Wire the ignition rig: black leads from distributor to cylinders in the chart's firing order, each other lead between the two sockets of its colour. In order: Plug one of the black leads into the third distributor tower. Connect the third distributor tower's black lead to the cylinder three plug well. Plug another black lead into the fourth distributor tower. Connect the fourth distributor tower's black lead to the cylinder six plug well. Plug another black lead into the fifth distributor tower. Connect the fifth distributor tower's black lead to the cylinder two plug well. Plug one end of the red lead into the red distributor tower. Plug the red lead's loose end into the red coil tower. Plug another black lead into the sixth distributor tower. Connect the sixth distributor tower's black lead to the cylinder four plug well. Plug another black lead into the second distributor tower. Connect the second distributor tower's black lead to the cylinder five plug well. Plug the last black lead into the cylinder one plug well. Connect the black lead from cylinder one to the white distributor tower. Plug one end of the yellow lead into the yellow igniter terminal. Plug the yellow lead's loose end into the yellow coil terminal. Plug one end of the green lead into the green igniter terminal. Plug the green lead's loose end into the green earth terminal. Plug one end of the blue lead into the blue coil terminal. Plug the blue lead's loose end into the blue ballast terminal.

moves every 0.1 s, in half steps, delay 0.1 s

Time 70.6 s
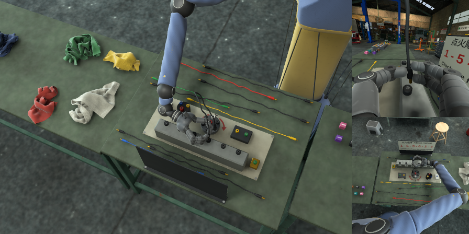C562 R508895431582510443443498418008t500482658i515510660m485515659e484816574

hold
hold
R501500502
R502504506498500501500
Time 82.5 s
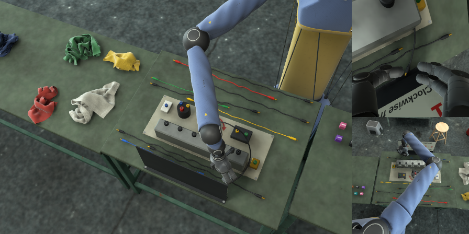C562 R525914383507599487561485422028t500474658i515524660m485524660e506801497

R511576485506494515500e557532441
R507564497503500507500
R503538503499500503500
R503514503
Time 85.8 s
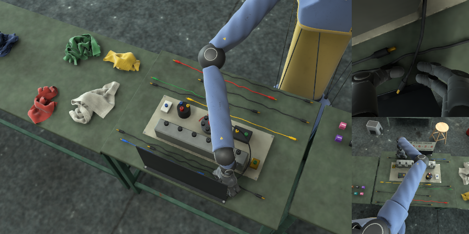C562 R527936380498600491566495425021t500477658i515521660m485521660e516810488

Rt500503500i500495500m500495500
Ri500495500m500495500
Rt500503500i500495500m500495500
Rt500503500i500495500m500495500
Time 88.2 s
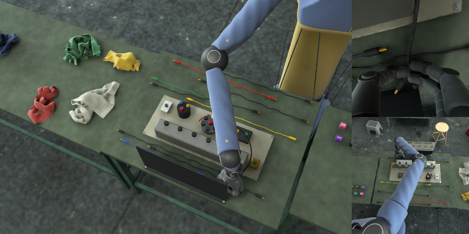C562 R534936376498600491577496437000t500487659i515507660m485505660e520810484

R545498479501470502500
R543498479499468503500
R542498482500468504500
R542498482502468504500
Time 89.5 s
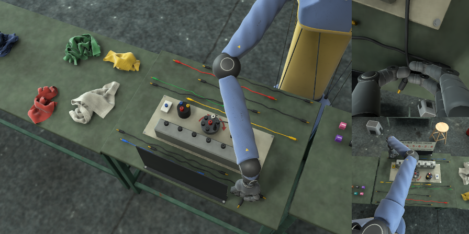C562 R550936367499600492598499478000t500487659i515507660m485505660e531808473

R503482501
R501472502t500505496i500498497m500498498e498486496
R502466504t500498498i500506499m500507499e498482494
R503462503t500493500i500511500m500513500
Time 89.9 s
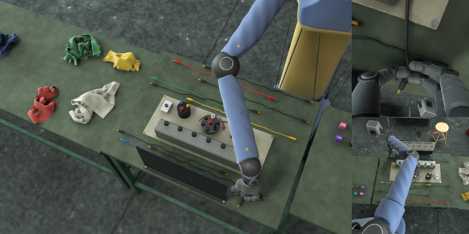C562 R550933367499600491597499478000t500487659i515508660m485505660e529804473

R503466503t500492501i500511501m500514501
R503478501t500493501i500509501m500510501
Rt500497500i500504500m500504500
Ri500501500m500501500
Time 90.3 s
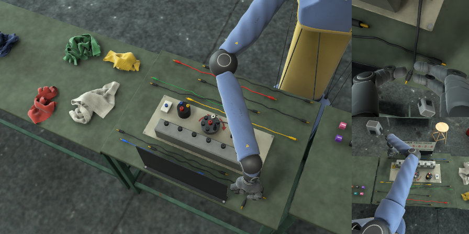C562 R551927367499600491597499478017t500479659i515519660m485519660e528802474

hold
hold
hold
R501500493499514498500
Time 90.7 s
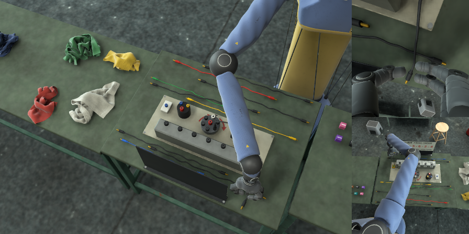C562 R551927367499600491597499478018t500479658i515520660m485519660e528802474

R501504482498528496500
R501508478500534496500
R501512478500536496500
R502516484498526496500
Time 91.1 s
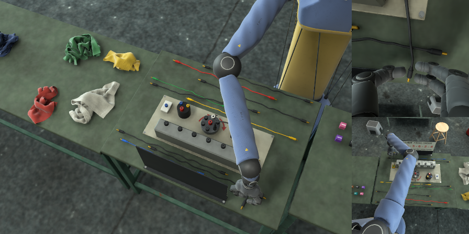C562 R550930362500600492589496455018t500479658i515520660m485519660e533806471

R501516493499514498500
R502508499500506500500
R503500501498502501500
hold
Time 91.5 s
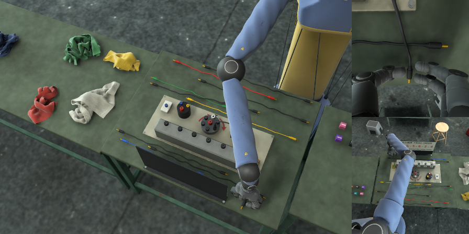C562 R550933361501600491586495449018t500479658i515520660m485519660e535808470

hold
hold
R500500500
R499500498
R499500498500498500500
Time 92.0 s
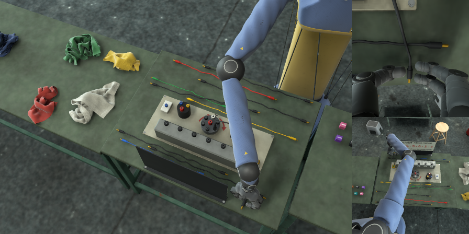C562 R550933361501600491586495449018t500479658i515519660m485519660e536809470

R500500500
R499502498
R500504496
R500504496
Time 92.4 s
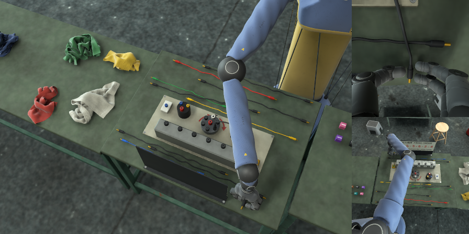C562 R549934360501600491586495450018t500479658i515519660m485519660e537809469

R501504497
R501504497
R501504497
R501502497
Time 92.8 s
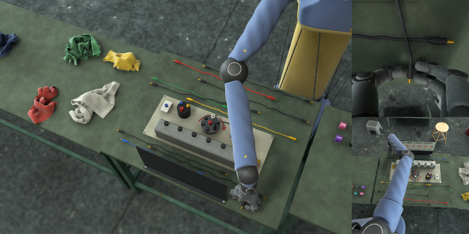C562 R549936358501600491586495450018t500479658i515519660m485519660e539810467

R498502496
R498504496
R503496503
Rt500500501i500500501
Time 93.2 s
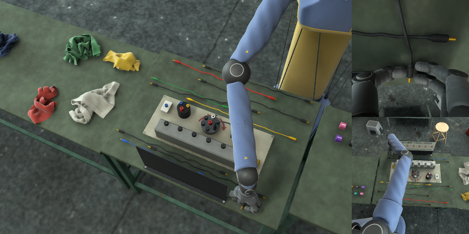C562 R548936357501600491586495450017t500480658i515519659m485519660e541810467

hold
hold
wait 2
R502500504
hold
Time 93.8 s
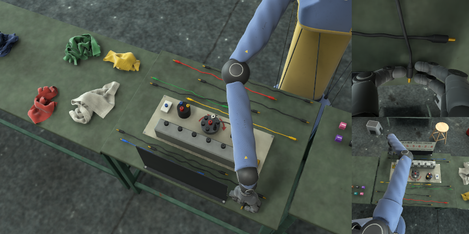C562 R548936358501600491586495450017t500480658i515519660m485519660e540810467

hold
Rt500504500i500496500m500496500
R503498503i500495500m500495500
Rt500504500m500495500
Rt500498500i500500501m500495500
Rt500501499i500499499m500499499
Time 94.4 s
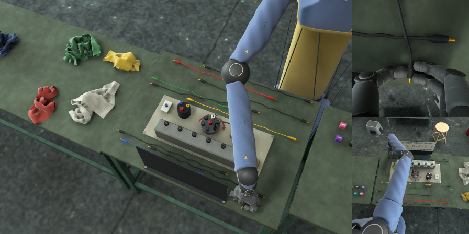C562 R548936358501600491586495450010t500483659i515515660m485516660e540810467

R502498504t500504497i500496498m500497498
Rt500509496i500494497m500495497
Rt500508496i500494497m500494497
Rt500508497i500493498
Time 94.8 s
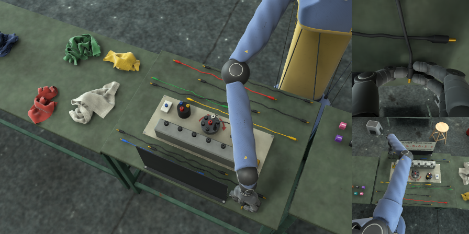C562 R548937358501600491586495450009t500484657i515515659m485515660e540810467

Ri500493497m500493497
hold
Ri500493497
hold
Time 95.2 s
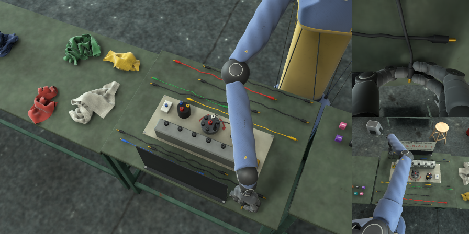C562 R548936358501600491586495450008t500484658i515515660m485514660e540810467

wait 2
R502476504500502500500
R502454506499506498500
R499432509498510494500
R494420518496516491500
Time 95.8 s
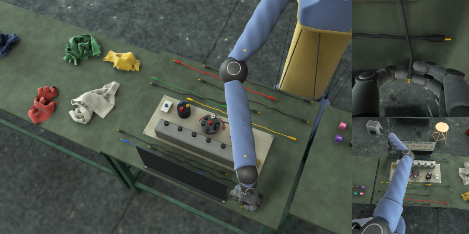C562 R548930358502600491584493447008t500484658i515515660m485514660e534807470

R483410531493524483500
R475408543492530477500
R467404555492536471500
R463404561492540466500e406490607
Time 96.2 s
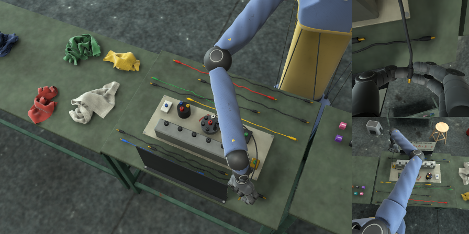C562 R544911365512598484571480432008t500484658i515515660m485514660e514803488

R457404568493542462500e409490614
R458404570495540458500
R457410573496540456500
R456416575498540453500
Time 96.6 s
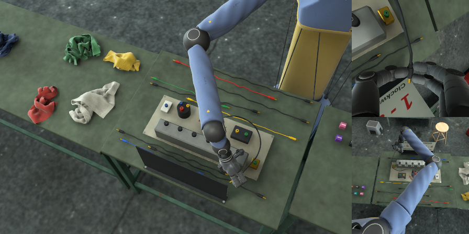C562 R535890380531591472538461416008t500484658i515515660m485514660e495801515

R449426580500538450500
R448436583502536447500
R447456585503534445500
R446472588502530443500e471502625
